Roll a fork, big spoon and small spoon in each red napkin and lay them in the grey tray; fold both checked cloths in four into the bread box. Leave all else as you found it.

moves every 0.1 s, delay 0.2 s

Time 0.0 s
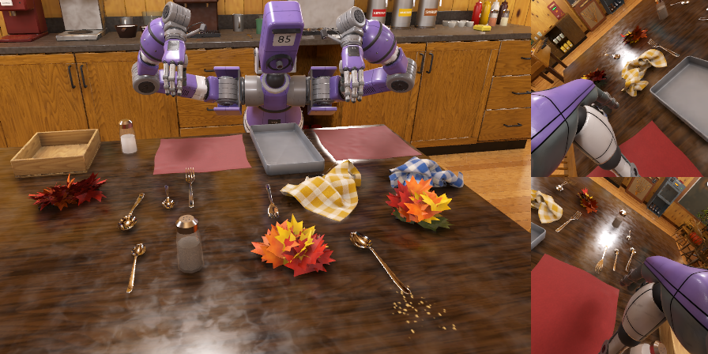C526 R434579564500600500499500400096t515488623i521606624m504606625r487607622e393585620 L561583559500600500501500600096t515512623i521394624m504394625r487393622e617580606

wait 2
R500501500 L500501500
Re498498503 Le502498502
hold
R500500500e497494506 Le503494505
Re497494508 Le504494505
Re496491509 Le504492506
R500501500e496491510 L500502500e504492506
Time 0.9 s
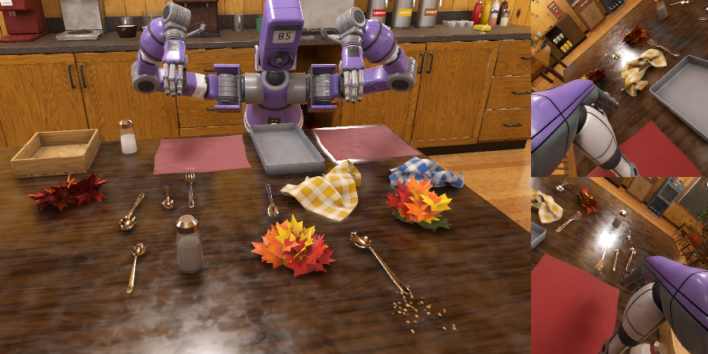C526 R434580564500600500499500400096t515488623i521606624m504606625r487607622e392583621 L561584559500600500501500600096t515512623i521394624m504394625r487393622e618579607

Re496490511 Le504490508
Re496490511 Le504490508
Re496488512 Le504489508
R500500500e496488511 Le504489508
Re496487511 Le504489508
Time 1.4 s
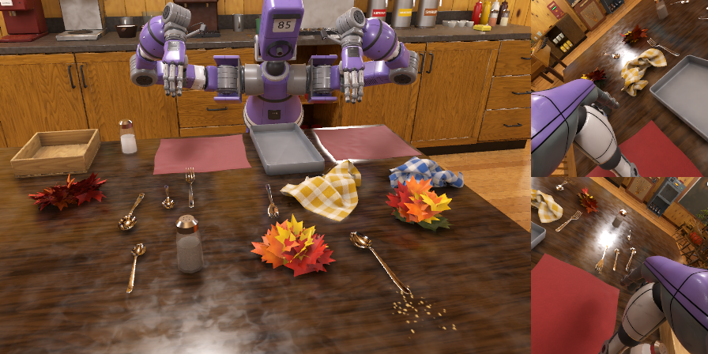C526 R434580563500600500499500400096t515488623i521606624m504606625r487607622e390578626 L561584559500600500501500600096t515512623i521394624m504394625r487393622e620574611

Re496485513 Le504486509
Re496483514 Le504485510
Re497484513 Le504485509
Re497485511 Le503487508
Re498485510 Le503487508
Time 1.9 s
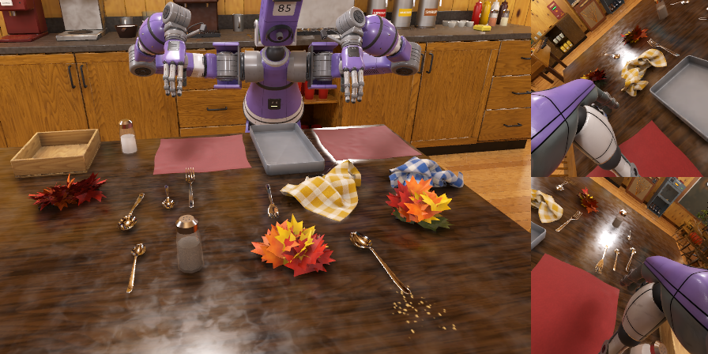C526 R434580563500600500499500400096t515488623i521606624m504606625r487607622e388571632 L561584559500600500501500600096t515512623i521394624m504394625r487393622e622567615

Re498486509 Le502488507
Re498487508 Le502489506
Re498487507 Le502489506
Re498485508 Le502487506
Re498484508 L500500500e502486506
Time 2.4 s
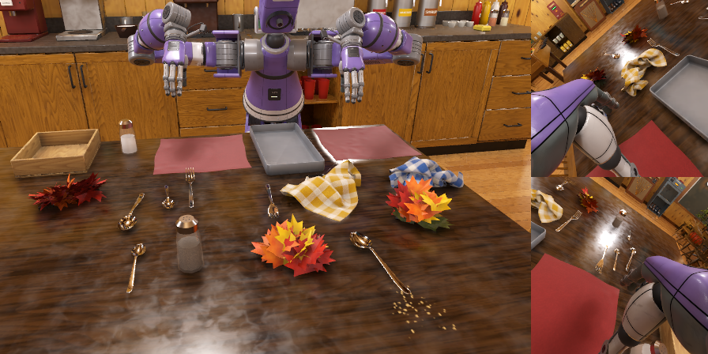C526 R434580563500600500499500400096t515488623i521606624m504606625r487607622e387563638 L561584559500600500501500600096t515512623i521394624m504394625r487393622e623561619

Re499485508 Le501487506
R500499500e499485507 L500499500e501487505
Re499486506 Le501488505
Re499487505 Le500489504
Re499487505 Le501489504
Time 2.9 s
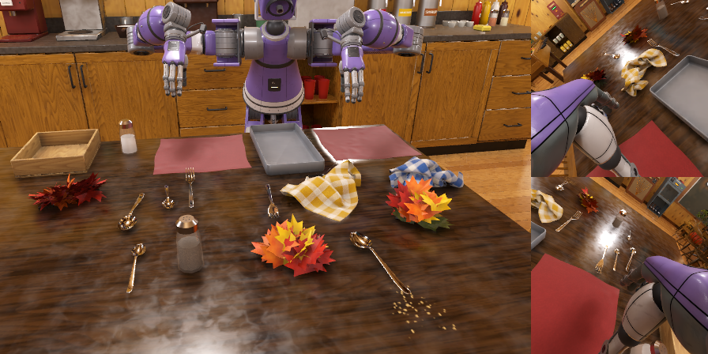C526 R434580563500600500499500400096t515488623i521606624m504606625r487607622e386555641 L561584559500600500501500600096t515512623i521394624m504394625r487393622e624554622

Re499489504 Le501490504
hold
R500499500e500495502 L500499500e500496501
hold
hold
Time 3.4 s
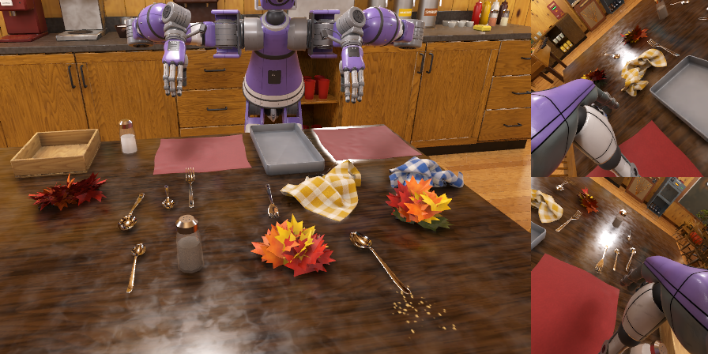C526 R434580564500600500499500400096t515488623i521606624m504606625r487607622e386549643 L561584559500600500501500600096t515512623i521394624m504394625r487393622e624549624

hold
hold
hold
B506499497
B516498492
B529496486
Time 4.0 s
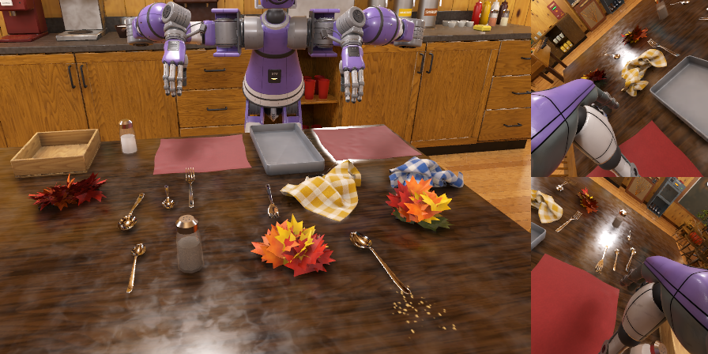C526 R434579563500600500499500400096t515488623i521606624m504606625r487607622e386549644 L561583559500600500501500600096t515512623i521394624m504394625r487393622e624548624

B540495480
B549493476
B557492472
B562491469
B566490467
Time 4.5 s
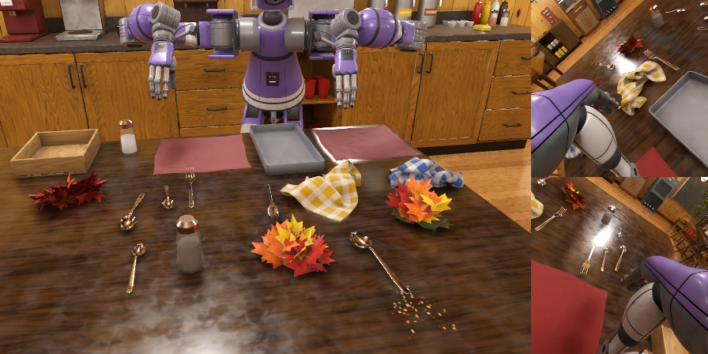C526 R425579552500600500494500400096t515488623i521606624m504606625r487607622e381549635 L551583541500600500507500600096t515512623i521394624m504394625r487393622e618548601

B566490467
B565490468
B561491469
B556492472
B549493476
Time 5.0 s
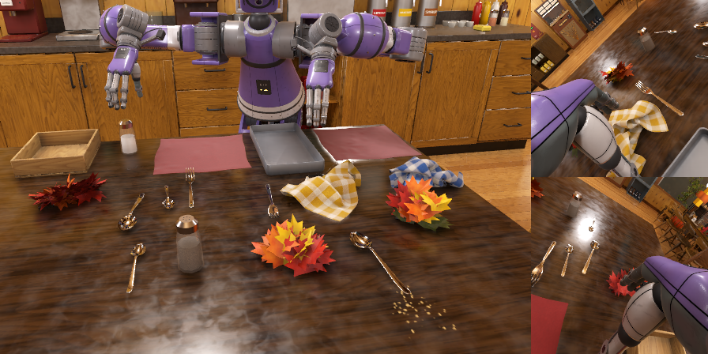C526 R403579529500600500482500402096t515488623i521606624m504606625r487607622e369548616 L527583502500600500518500598096t515512623i521394624m504394625r487393622e601548555

B541494480
B528496485
B516498491
hold
hold
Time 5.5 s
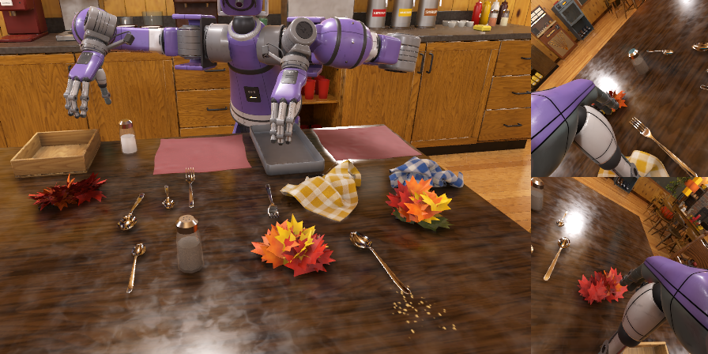C526 R385580513500600500474500404096t515488623i521606624m504606625r487607622e360548604 L507584477500600500526500596096t515512623i521394624m504394625r487393622e585548524

hold
hold
hold
hold
Lm500503500
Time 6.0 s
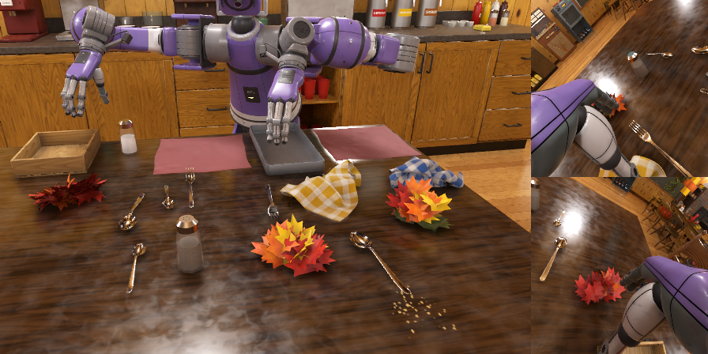C526 R385579514500600500473500404096t515488623i521606624m504606625r487607622e359548604 L506583476500600500527500596096t515512623i521394624m504394625r487393622e584548522

Li498500500m500520498r500513502
Li496500500m500547483r500540494
Li495500500m502556459r502561468
Lm502539454r503551450
Li498500500m502515467r503524453
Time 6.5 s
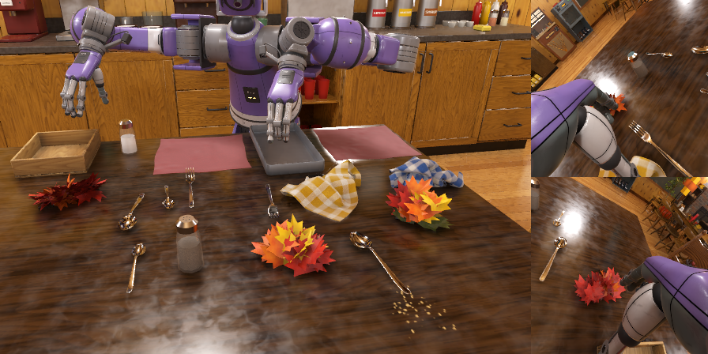C526 R385579513500600500473500404096t515488623i521606624m504606625r487607622e359548603 L506583476500600500527500596091t515512623i519394624m504417622r487410623e584548522

Lr501505474
Lr500500491
Lt500499500i500501500r500500497
L502500498500501500500t500494501i500507501
L504501495499503499500t500488501i500511501
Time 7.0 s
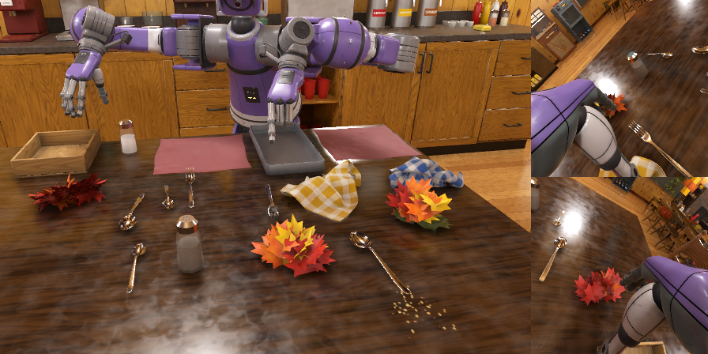C526 R385579513500600500473500404096t515488623i521606624m504606625r487607622e359548603 L506583476500600500527500596072t515512623i515395624m506456575r490460567e584548522

L509502490498506498500t500485501i500514501
L513504484497509497500t500487500i500514500
L518505479497511497500t500488500i500513500
L521505476497513496500t500486500i500513500
L522505474496514495500t500486500i500513500
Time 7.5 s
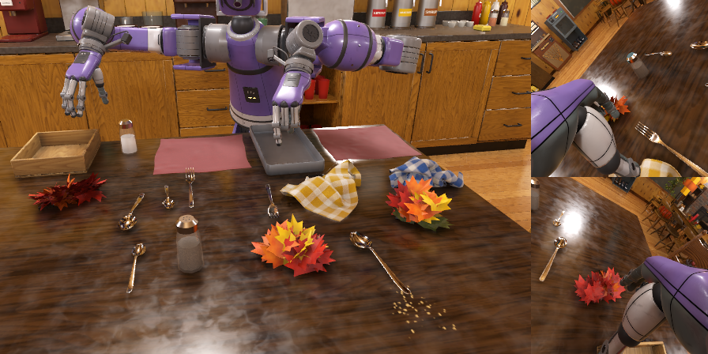C526 R385579513500600500473500404096t515488623i521606624m504606625r487607622e359548603 L510584471503600497537502593045t515495624i516413625m506456575r490460566e586549524

L522506474495515495500t500489500i500506500
L523506473495515496500t500497500i500505500
L524505474495515496500t500499500
L523506474495515495500t500501500i499500500
L523506474495514495500t500492499i500508499m500500498r500500499
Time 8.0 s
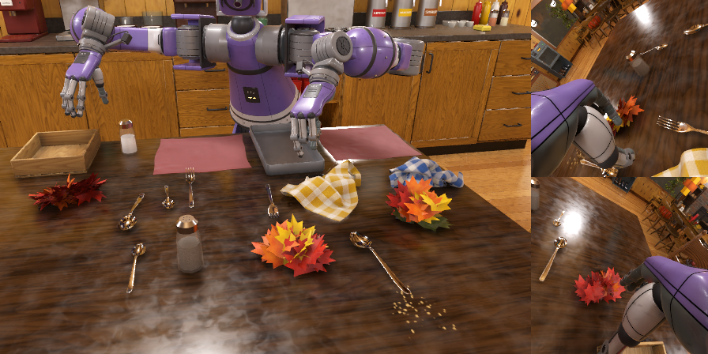C526 R385579513500600500473500404096t515488623i521606624m504606625r487607622e359548603 L522587456509599488560504580024t515480624i516427625m506456575r490460566e590551528

L523506474496514495500t500498500i500501500m500501500r500500501
L523506474496515495500t500492499i501508499m500500499r500500499e496499495
L522505474495515495500t500502500i500498500m500500501r500500501
L523505473495515495500
L522507475496514496500i499496501
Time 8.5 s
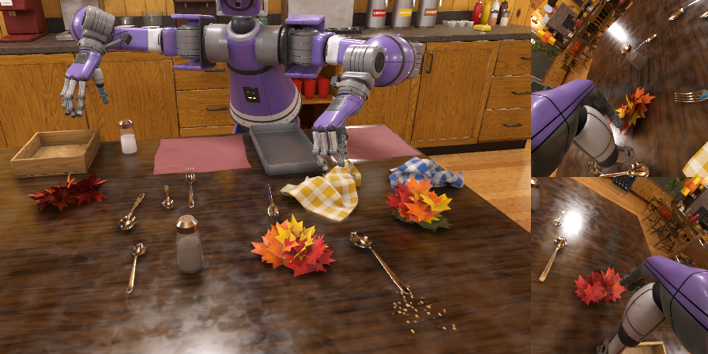C526 R385579513500600500473500404096t515488623i521606624m504606625r487607622e359548603 L534590442513597477580504560015t515475624i516432625m506457574r490460566e589552527

L522507475496514496500
L520509476496512496500
L517512478496510496500
L513516482497507497500
L509520484
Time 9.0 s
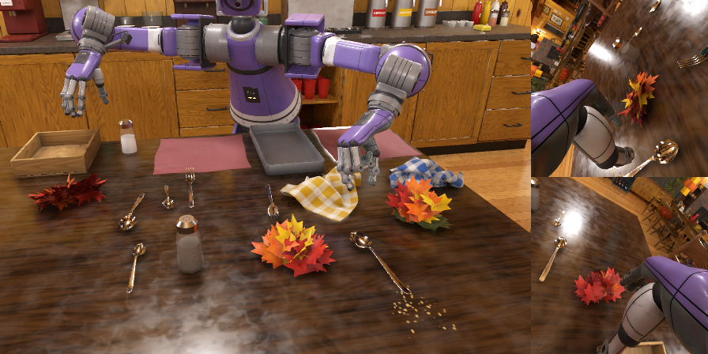C526 R385579513500600500473500404096t515488623i521606624m504606625r487607622e359548603 L545594428513594467592501540021t515478624i515429626m506456574r490460566e584554521

L507522485
L506524486
L505524487
L505523487
L505522488
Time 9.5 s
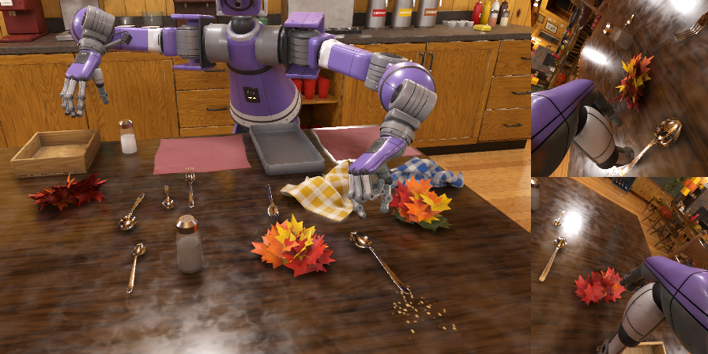C526 R385579513500600500473500404096t515488623i521606624m504606625r487607622e359548603 L550605420513593465594500535021t515478624i515429626m506456574r490460566e576559515

L504519489
L503515492
L502509495
L501504497
hold
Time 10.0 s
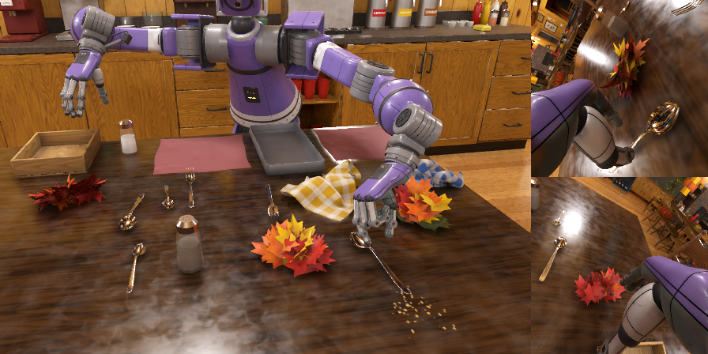C526 R385579513500600500473500404096t515488623i521606624m504606625r487607622e359548603 L552615415513593465594500535021t515478624i515429626m506456574r490460566e566564510

hold
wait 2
L501500500
hold
L501499500
hold
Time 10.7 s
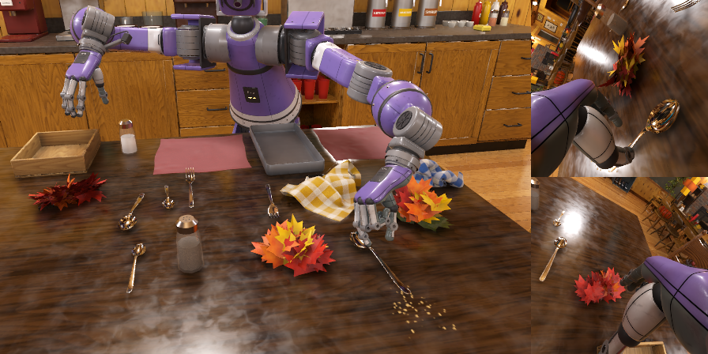C526 R385579513500600500473500404096t515488623i521606624m504606625r487607622e359548603 L552616414513593465594500535021t515478624i515429626m506456574r490460566e564564509

hold
hold
L500501500t500497501i500504500
L500502500t500496500i500506499r500500499
L500504500t500500501i500502499
L499505500t500498499i500503499
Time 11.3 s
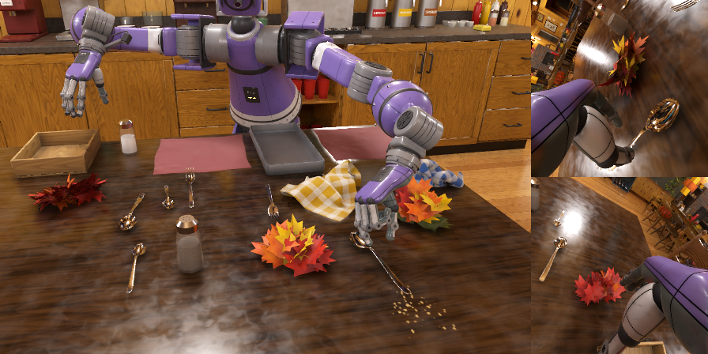C526 R385579513500600500473500404096t515488623i521606624m504606625r487607622e359548603 L552616414513593465593500535019t515477624i515430626m506456574r490460566e564564509

L499506500t500489498i501511498m500500498r500500499
L499506500t500499500i500498501m499500500r500500501
L500506500t500493499i500504499m500500499r500500499
L500506500t500504501i499494501m500500501r500500501
L499506500
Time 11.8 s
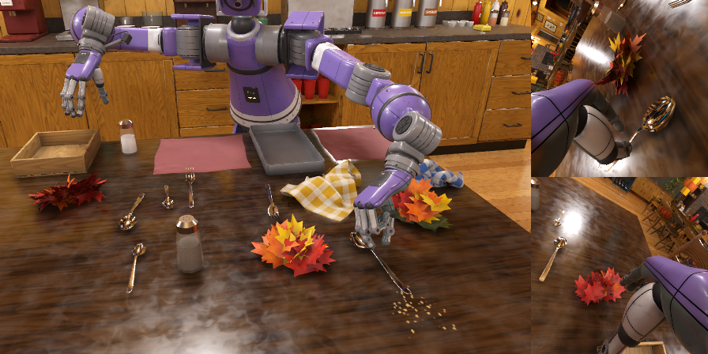C526 R385579513500600500473500404096t515488623i521606624m504606625r487607622e359548603 L552619414513593465594500535010t515471624i516436625m506456573r490460566e563565509

L499506500
L499506500
L500506500
L500506500
L500506500
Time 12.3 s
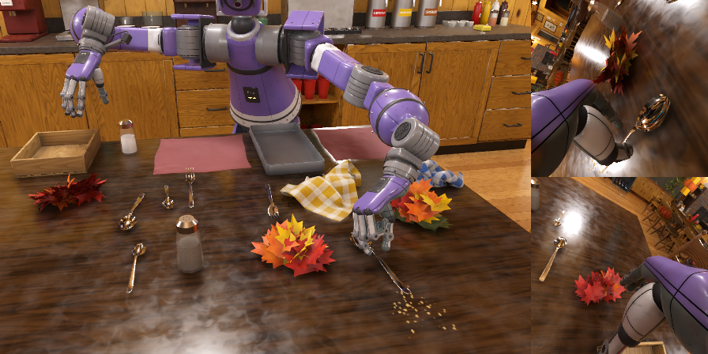C526 R385579513500600500473500404096t515488623i521606624m504606625r487607622e359548603 L552622414513593465594500535014t515473624i515433625m506456574r490460566e562566508

L500506500
L500506500
L499505500
L499503499
L500502499
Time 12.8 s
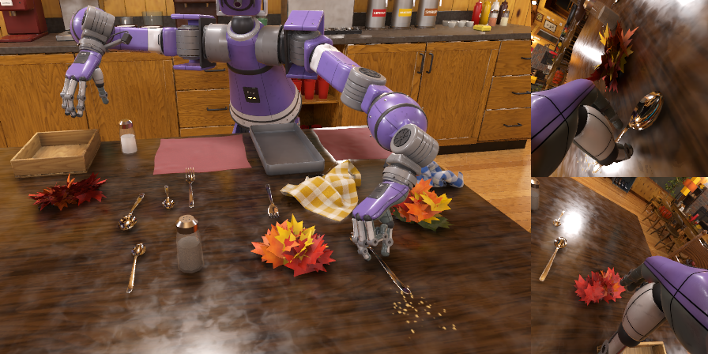C526 R385579513500600500473500404096t515488623i521606624m504606625r487607622e359548603 L552625414513593465594500535014t515473624i515433625m506456574r490460566e560568508

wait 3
Lt500501500
hold
L500501501
hold
L500501500
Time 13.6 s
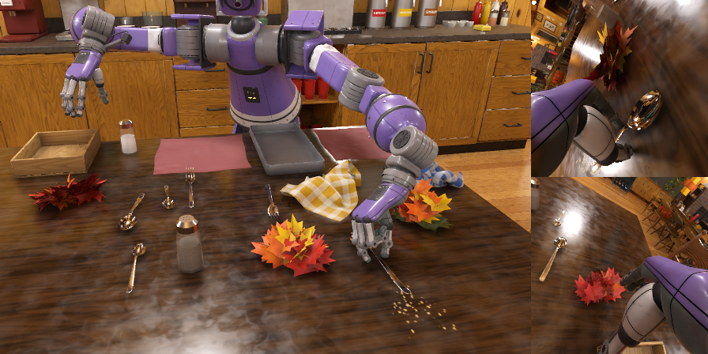C526 R385579513500600500473500404096t515488623i521606624m504606625r487607622e359548603 L552626414513593465594500535014t515473624i515433625m506456574r490460566e559568507

hold
hold
Lt500496500i500504500
Lt500495500
Li500505500
Lt501496500i501505500
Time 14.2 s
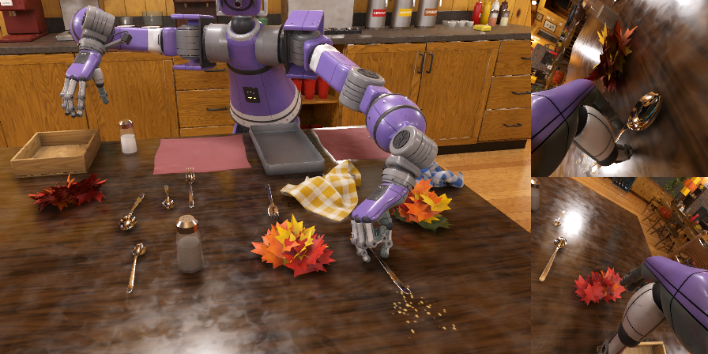C526 R385579513500600500473500404096t515488623i521606624m504606625r487607622e359548603 L551626414513593465594500535014t515474624i515433625m506456574r490460566e560568508

Lt501496500i501505500
Lt500496500i501506500
Lt500496500i501507500
Lt500496500i501507499
Lt500496500i501508499
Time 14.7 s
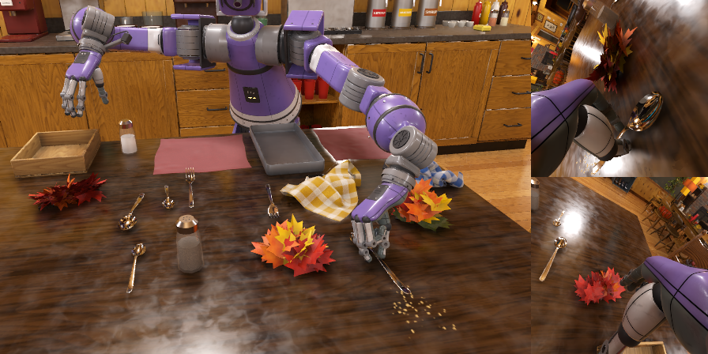C526 R385579513500600500473500404096t515488623i521606624m504606625r487607622e359548603 L551625414513593465594501535004t515466624i515438626m506456574r490460566e559568508

Lt500496500i501508499
Lt500496500
Lt500496500
Lt500496499i501506498
Lt501489496i502514495m500500498r500500497
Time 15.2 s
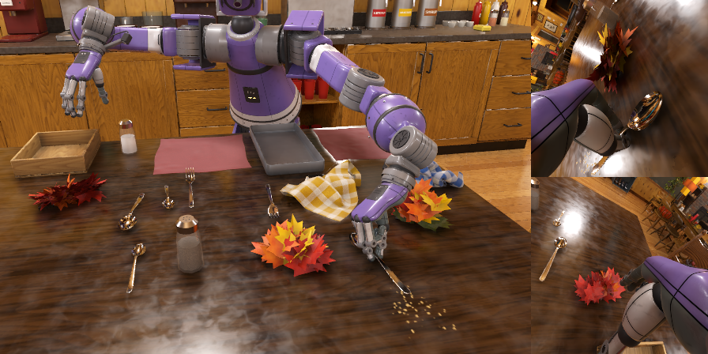C526 R385579513500600500473500404096t515488623i521606624m504606625r487607622e359548603 L551625414513593465594501535000t515461625i516446626m506456574r490460566e560568508

Lt502482492i504520491m500500497
Lt502481492i504520491m500500497r500500497
Li504520491m500500497r500500497
Lm500500497r500500497
L500500500m500500497r500500497
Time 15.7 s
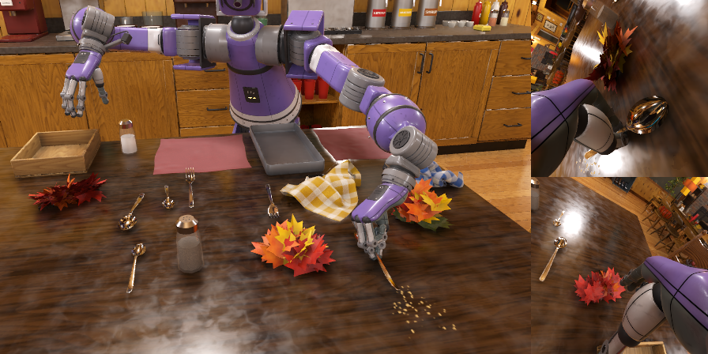C526 R385579513500600500473500404096t515488623i521606624m504606625r487607622e359548603 L551626414513593465594500535000t515458623i517450625m506456571r490460563e560568508

L500498500m500500497r500500497
L500496500m500500497
L500492500t502488496i502513495m500500497r500499497
L500490501t502493498i501508497m500500497
L500489501
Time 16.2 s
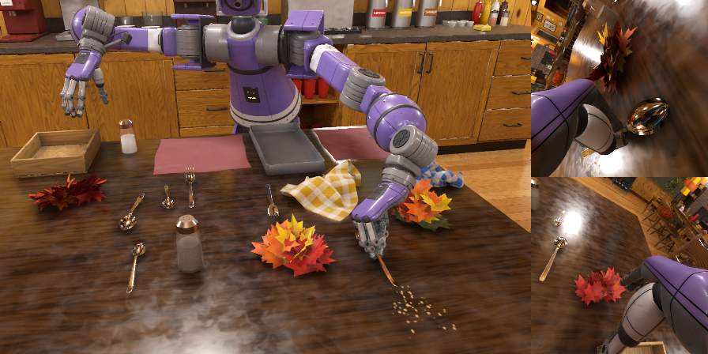C526 R385579513500600500473500404096t515488623i521606624m504606625r487607622e359548603 L552625414513593465594500535000t514458624i517450625m506456567r490460559e560568508

L499487501t502491497m500499498r500499499e508491502
L499487502i502509497e509491501
L499488502r500499499
L500491502r500499499
L499493501i501510496
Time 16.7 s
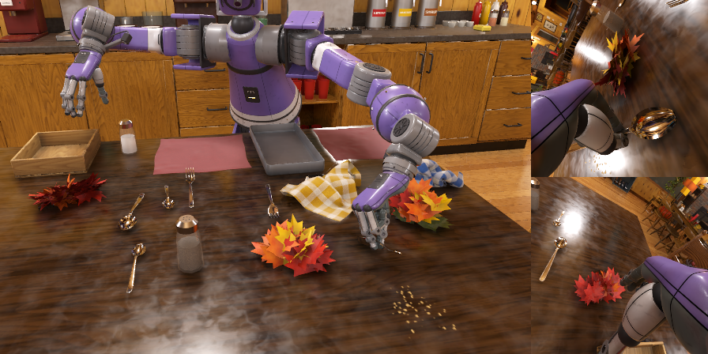C526 R385579513500600500473500404096t515488623i521606624m504606625r487607622e359548604 L551619414513593465594500535000t514459624i517449625m506455563r490458556e564565509

L499496500
L500498500
hold
hold
hold
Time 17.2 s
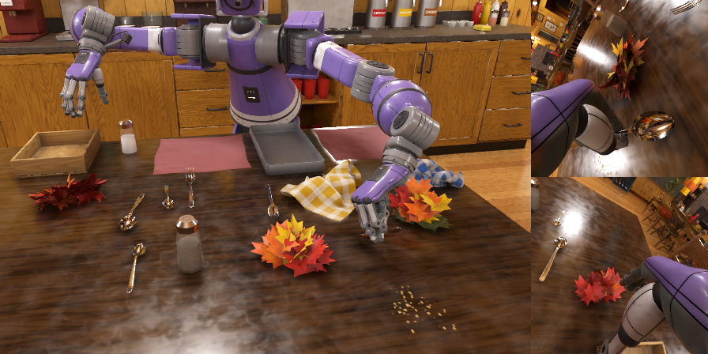C526 R385579513500600500473500404096t515488623i521606624m504606625r487607622e359548604 L551616415513593465594500535000t514460624i517450625m506455563r490457555e566563510

L500501500
L500504500
L500507499
L501510499
L501512499
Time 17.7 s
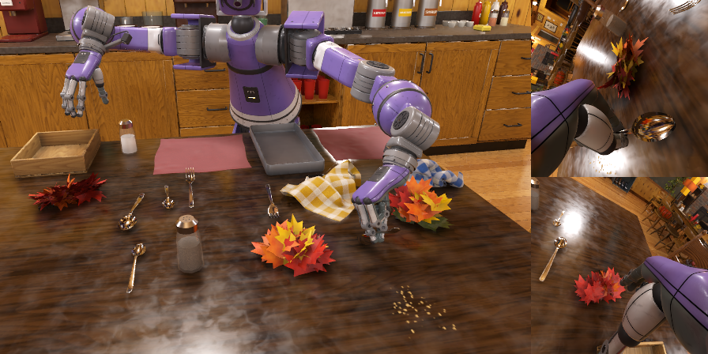C526 R385579513500600500473500404096t515488623i521606624m504606625r487607622e359548604 L551616415513593465594500535000t514460624i517450625m506455563r490457555e566564510

L500514498
L500513498
L500512499
L501508500
L500505500
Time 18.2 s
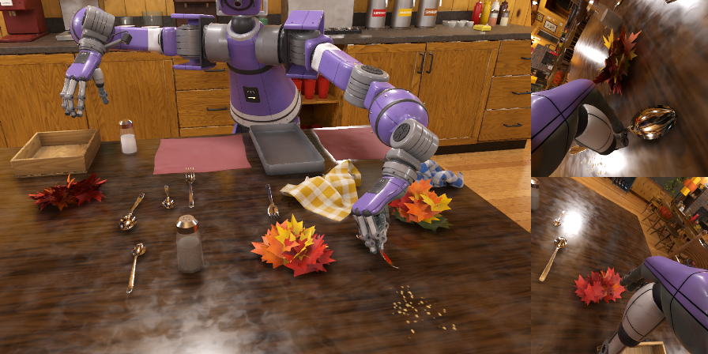C526 R385579513500600500473500404096t515488623i521606624m504606625r487607622e359548604 L551623414513593465594500535000t514460624i517450625m506455563r490457555e562567508

L500502499
hold
L500500500
hold
hold
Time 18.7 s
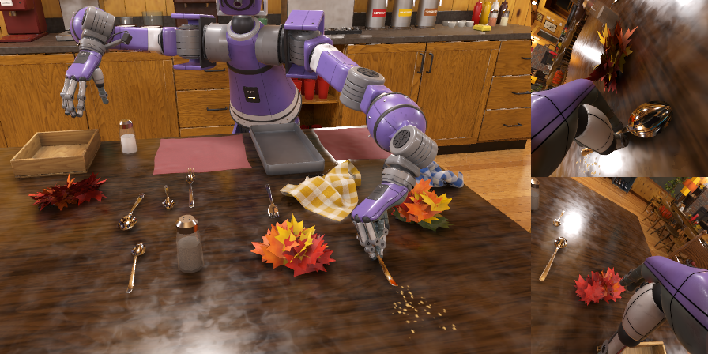C526 R385579513500600500473500404096t515488623i521606624m504606625r487607622e359548604 L551625414513593465594500535000t514460624i517450625m506455563r490457555e560568508

Lt502493498i501507498
Lt500498499i500502499
Lt500501500i500499500
Lt500501500i500498500m500500501r500500501
Lt501507500i499492500m500501505r500502505
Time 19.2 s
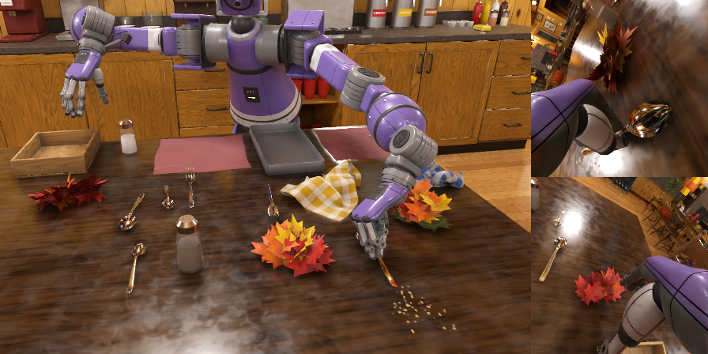C526 R385579513500600500473500404096t515488623i521606624m504606625r487607622e359548604 L551625414513593465594500535000t514460624i517449625m506455563r490457555e560568508

Lt501512500i498485501m500501504r500503506
Lt501511500i498487500m500503505r500503507
Li499492500m500500506r500501506
Lt501502500m500500505
Lm500499504
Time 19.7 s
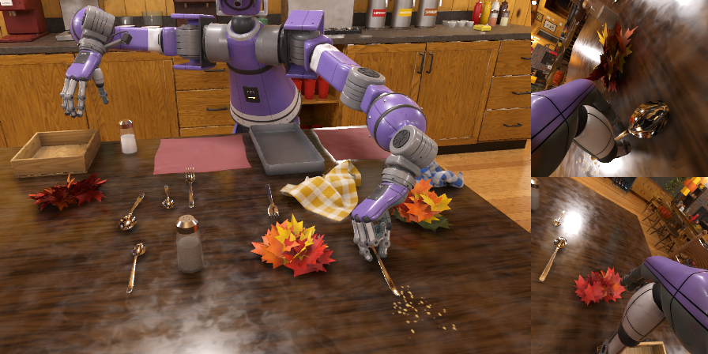C526 R385579513500600500473500404096t515488623i521606624m504606625r487607622e359548604 L551625414513593465594500535009t514470624i515436626m506457568r490460561e560568508

hold
hold
hold
Lr500500501
hold
Lm500500501
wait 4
L500499500500501500500
L500499501500502500500
L500498502500504500500
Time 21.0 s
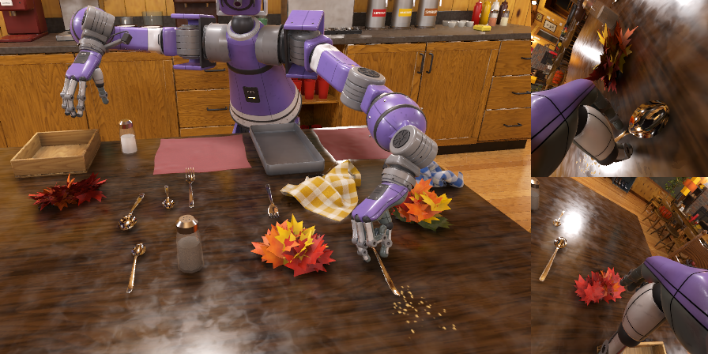C526 R385579513500600500473500404096t515488623i521606624m504606625r487607622e359548604 L551625414513593465594500535012t515473624i515434626m506457574r490460566e560568508

L501498504500505500500
L500497504500505500500
L500497505500505500500
L500498503500504500500
L500499502
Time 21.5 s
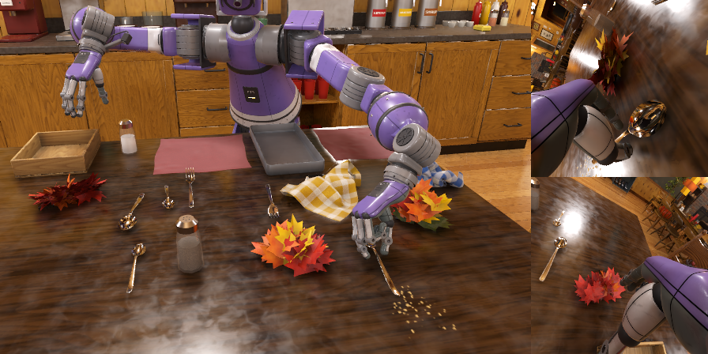C526 R385579513500600500473500404096t515488623i521606624m504606625r487607622e359548604 L552624415511593464596500529012t515473624i515434626m506457574r490460566e560567508

hold
L501500501
hold
hold
Lt500498500i500504500
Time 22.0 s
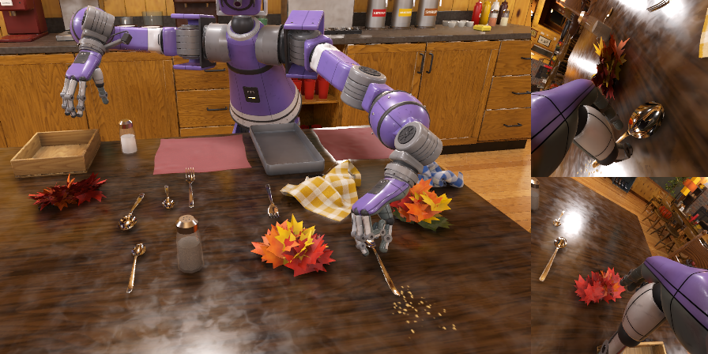C526 R385579513500600500473500404096t515488623i521606624m504606625r487607622e359548604 L551624416509593464597500525012t515473624i515434626m506457574r490460566e561567508

Lt500496500i500506500
Lt500496500
Lt500496500i501506500
Lt500496500i501506500
Lt500496500i501506500
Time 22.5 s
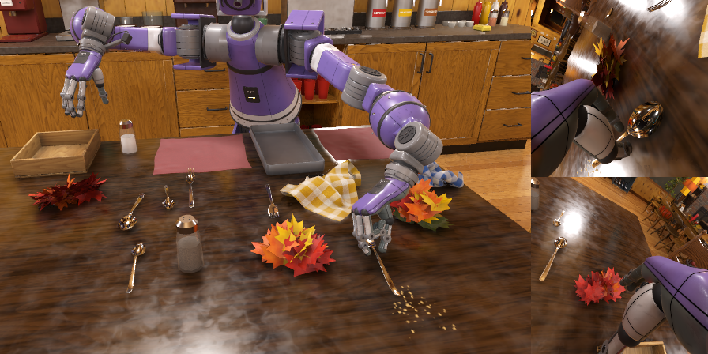C526 R385579513500600500473500404096t515488623i521606624m504606625r487607622e359548604 L552624416509593464597500525007t515469624i515438626m506457574r490460566e561567508

Lt500496500i501506500
Lt500496500i501506499
Lt500496500
Lt500497499i500506498
Lt501489496i502512496m500500498r500500498
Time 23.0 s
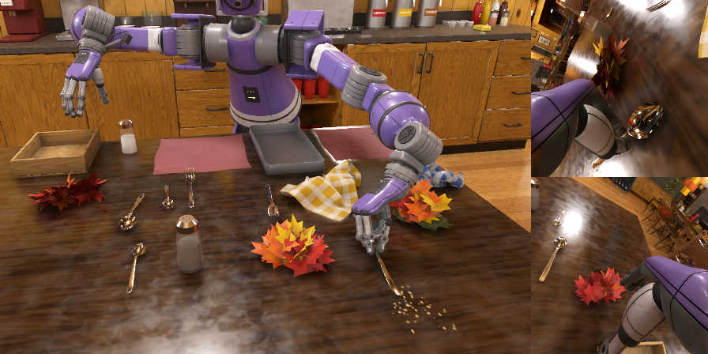C526 R385579513500600500473500404096t515488623i521606624m504606625r487607622e359548604 L551624416509593464597500525000t515465624i516445626m506457574r490460566e561567508

Lt502482493i503519492m500500497r500500497
Lt503480492i504520491m500500497
Li503521491m500500497r500500497
Lm500500497r500500497
Li504519492m500500497
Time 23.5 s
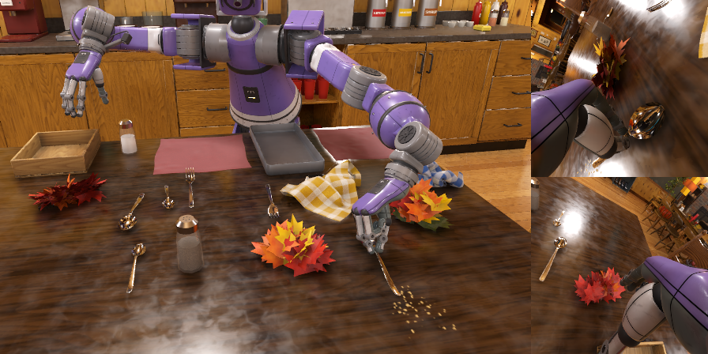C526 R385579513500600500473500404096t515488623i521606624m504606625r487607622e359548604 L551623416509593464597500525000t515462624i518448626m506457572r490460564e561567508

Lt505482493m500500497r500500497
hold
L500501500m500500497r500499497
L500500500
L500497500t506482493m500500497r500499498
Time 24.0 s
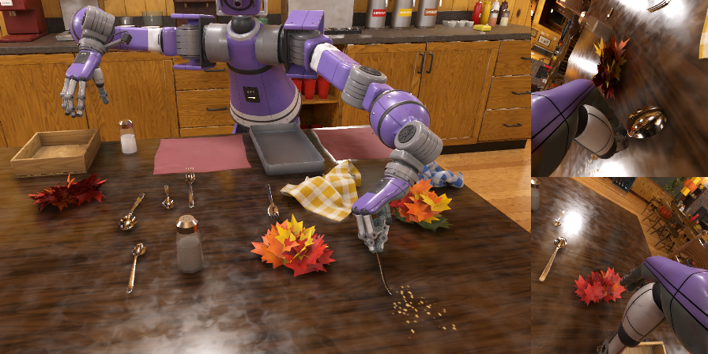C526 R385579513500600500473500404096t515488623i521606624m504606625r487607622e359548604 L551623416509593464597500526000t513462623i517450625m506457567r490460559e561567508

L500495500
L500492501t503484494i503517492m500499498r500499499
L500489501t503491497i502511495m500498499r500498499
L500486502t503491498i502510496
L499485502t505490497i502511495
